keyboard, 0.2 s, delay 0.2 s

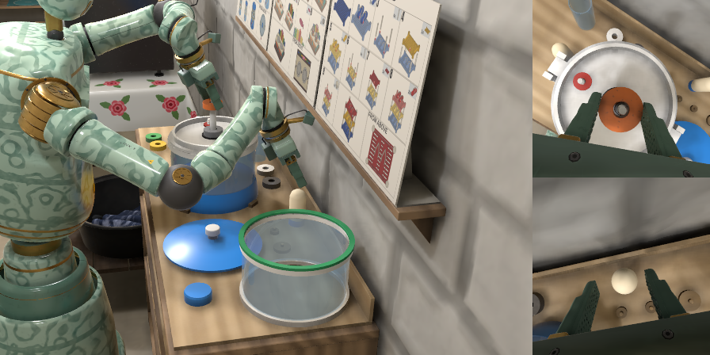R 88 708 1471, 41 90 11, 23 1 -97, 56. L -124 580 1628, 35 91 23, 54 1 -84, 48. Base. Camera 848, 1 44 90, 100 -2 0

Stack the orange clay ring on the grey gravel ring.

L> f19 x10
